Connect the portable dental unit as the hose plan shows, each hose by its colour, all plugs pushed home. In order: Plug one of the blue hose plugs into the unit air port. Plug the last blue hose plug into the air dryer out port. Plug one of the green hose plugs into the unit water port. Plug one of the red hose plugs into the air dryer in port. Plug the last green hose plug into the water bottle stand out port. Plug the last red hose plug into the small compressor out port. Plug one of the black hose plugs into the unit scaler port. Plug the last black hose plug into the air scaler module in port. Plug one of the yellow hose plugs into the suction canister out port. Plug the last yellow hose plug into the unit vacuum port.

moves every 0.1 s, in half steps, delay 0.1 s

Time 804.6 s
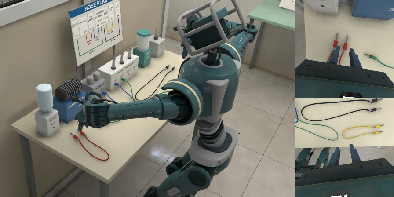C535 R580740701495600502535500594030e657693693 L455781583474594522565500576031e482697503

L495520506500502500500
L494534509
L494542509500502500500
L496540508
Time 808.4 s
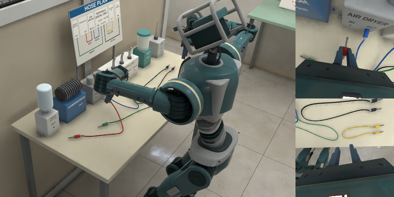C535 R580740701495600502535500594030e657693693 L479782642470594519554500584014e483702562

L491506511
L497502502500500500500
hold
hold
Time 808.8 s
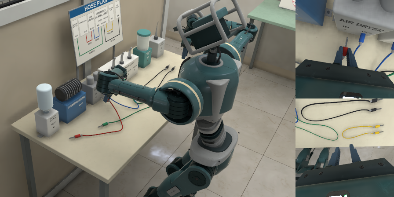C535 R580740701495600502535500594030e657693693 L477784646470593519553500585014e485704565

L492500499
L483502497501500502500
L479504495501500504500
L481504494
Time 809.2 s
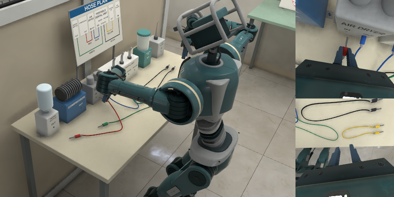C535 R580740701495600502535500594030e657693693 L475784645469593520553500585014e484704565

L483502500
L486500505
L487500509
L487500509
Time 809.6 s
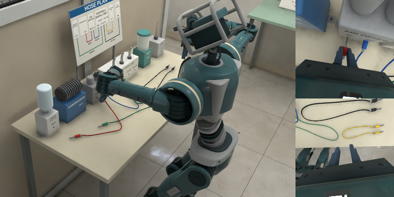C535 R580740701495600502535500594030e657693693 L471784646468593519553501585014e484705565

L484500512
L478500514
L476500515
L469502518
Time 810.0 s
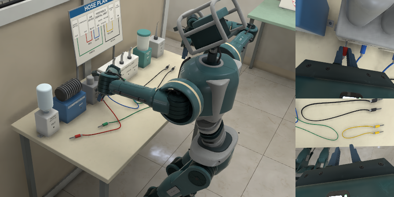C535 R580740701495600502535500594030e657693693 L468784648468593519553501585014e485706567

L469502518
L462502523
L467502519
hold
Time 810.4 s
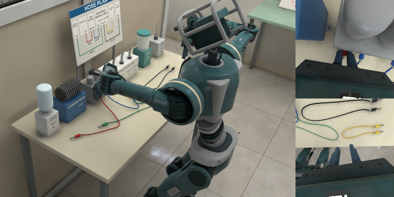C535 R581740700495600502535500594030e657693693 L465784650470594518553501585014e487707569

L489500505
L500500500
L502500499
L502500499
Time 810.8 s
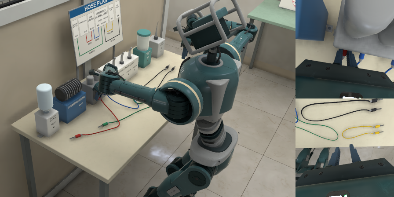C535 R580740701495600502535500594030e657693693 L465784650468593519553501585014e486707569

hold
hold
L502500499500500500517
hold
hold
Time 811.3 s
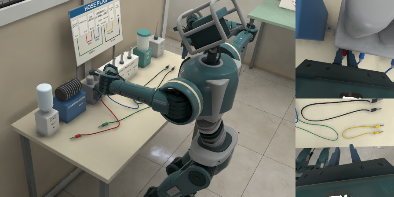C535 R580740701495600502535500594030e657693693 L465784650468593520553500585019e486707568

hold
L502494499
L506484495
L513472491500498500500
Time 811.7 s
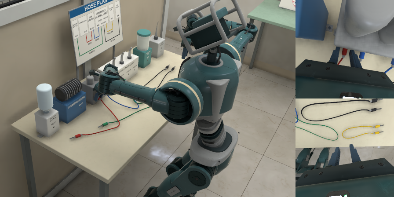C535 R580740701495600502535500594030e657693693 L466783649468593519553501585031e486706567

L520462483500494500500
L520462473500488500500
L520470466500480500500
L515482459500472500500
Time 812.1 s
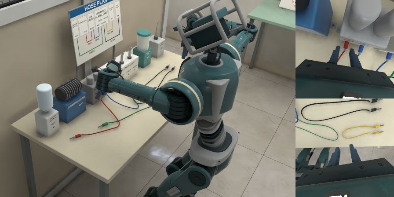C535 R580740701495600502535500594030e657693693 L469777646467593518549500587031e484701564

L511494457500466500500
L508502457499464498500
L510502456499462498500
L509502454500462497500
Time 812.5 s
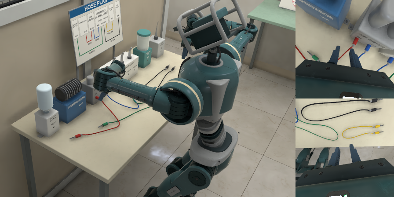C535 R580740701495600502535500594030e657693693 L472775637464593510527500596031e482698560

L509502454500464497500
L510502456499464498500
L509502459500464500500
L511502457500464500500
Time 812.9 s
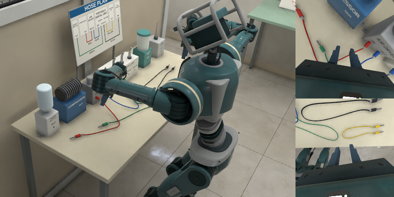C535 R580740701495600502535500594030e657693693 L474775626464593500499500600031e481698557

L512502455499462498500e496496488
L510502456499464498500e495492484
L511502457500464500500
L511504457500464500500
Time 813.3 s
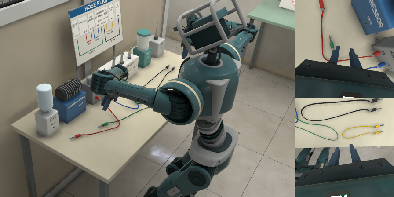C535 R580740701495600502535500594030e657693693 L476775617466594490471500596031e480697553

L511508457500462497500
L510512463500466497500
L508518470500470500500
L506520478500476500500
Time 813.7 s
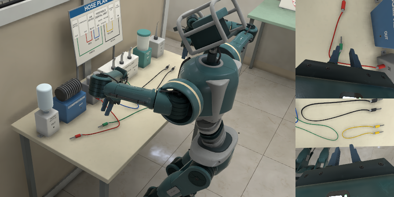C535 R580740701495600502535500594030e657693693 L479777608471594482446499584031e479698549

L503518488500484500500
L501514494500492500500
L502506499
hold
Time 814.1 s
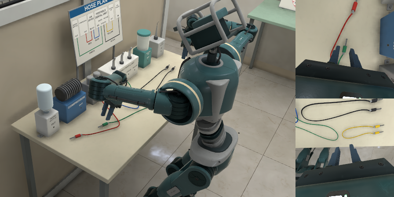C535 R580740701495600502535500594030e657693693 L480781604473594478435499576031e478701548

hold
hold
L498510501
L498522501499500498500
L500534503
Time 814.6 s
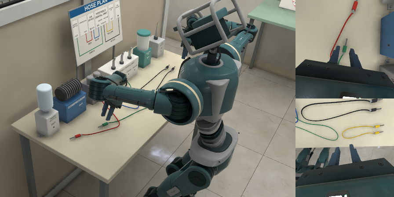C535 R580740701495600502535500594030e657693693 L480782605474594478435499576031e479702549

L498542504
L498540504500502500500
L498532501
L500520500
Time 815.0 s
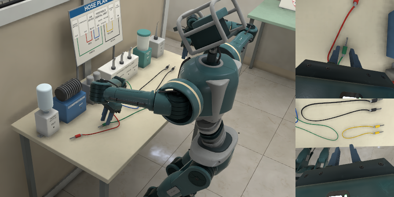C535 R580740701495600502535500594030e657693693 L479791605474594478435500576031e479707551

L500512500
hold
hold
L500500500500500500469
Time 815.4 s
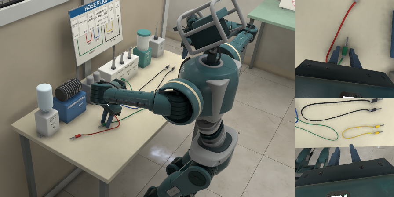C535 R580740701495600502535500594030e657693693 L479793605474594478435500576031e480708551

hold
hold
hold
hold
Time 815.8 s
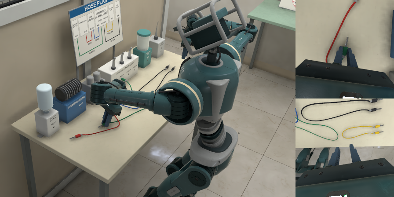C535 R580740701495600502535500594030e657693693 L479793605474594478435500576014e479708551

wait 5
L500498500
L500490500
L499478498500502500500
L494466495500508500500
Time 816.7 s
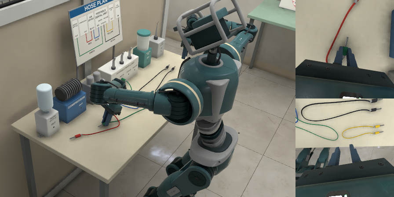C535 R580740701495600502535500594030e657693693 L479791605474594478436500577013e479707551

L487458489500512500500
L481458484500520500500
L474462477500528500500
L470466475499534498500
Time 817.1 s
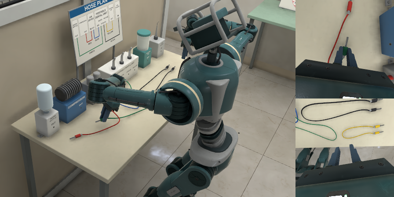C535 R580740701495600502535500594030e657693693 L476783602471594482446500584013e478702546

L468472473499536498500
L466476473500536500500
L464480471500534500500
L465486469500534500500
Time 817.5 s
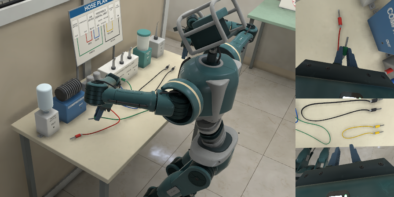C535 R580740701495600502535500594030e657693693 L469777596467594490471500596013e477696534

L465494469500536500500
L463498470500536500500
L463502470500536500500
L462504468500536500500e509494444
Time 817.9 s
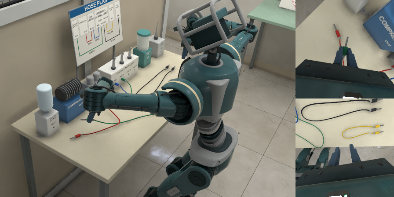C535 R580740701495600502535500594030e657693693 L461775590466594499498500600013e477695522

L462504468500536500500e510494453
L464506467500536500500
L463510470500534500500
L454514474500534500500
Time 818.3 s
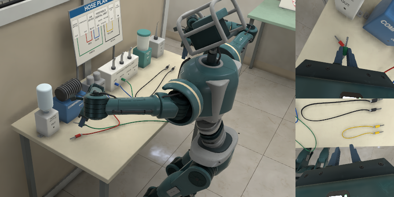C535 R580740701495600502535500594030e657693693 L452777582467594508525500597013e480694510

L448520479500534500500
L443522487500530500500
L446524494500524500500
L457518499500516500500
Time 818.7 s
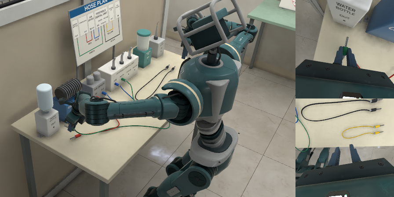C535 R580740701495600502535500594030e657693693 L439782578470594517549500587013e481697506

L473512500501510502500
L486506501
hold
hold
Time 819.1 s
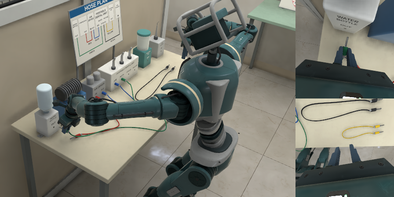C535 R580740701495600502535500594030e657693693 L435783578470594518553500585013e481698507

hold
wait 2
L493500497
L485502496499502498500
L480504497
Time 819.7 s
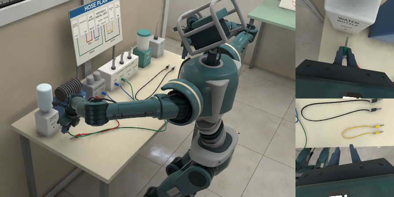C535 R580740701495600502535500594030e657693693 L434783578471594518553500585013e481698507

L480504497
L483502500
L486500505
L487500509
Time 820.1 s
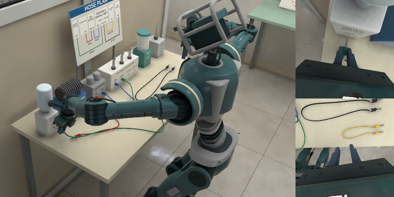C535 R580740701495600502535500594030e657693693 L430784578471594518554500584013e480699509

L485500511
L483500510
L481500514
L476500515
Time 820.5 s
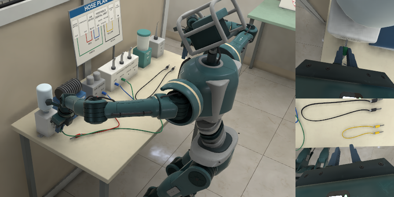C535 R580740701495600502535500594030e657693693 L427784580472594518554500584013e479700512

L471500518
L470502520
L462502523e493502535
L468502521e496502525
